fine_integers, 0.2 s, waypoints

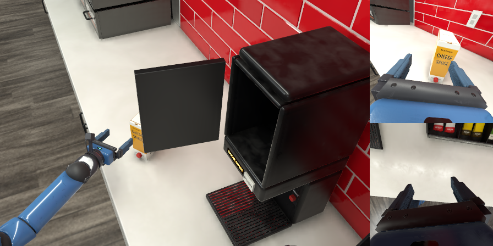R 680 -215 1144, 6 0 -100, 30 -95 2, 94. L 508 541 1053, 76 63 -16, 64 -77 0, 94. Camera 370 -398 2008, 29 66 -69, 92 -40 0
68009,-21506,114424,30933,4812,957,9400,50757,54149,105308,-19889,-7156,-16869,9400

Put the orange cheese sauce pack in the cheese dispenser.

68036,-21481,114411,30934,4813,959,9400,52208,52160,104541,-19371,-6012,-18323,9400
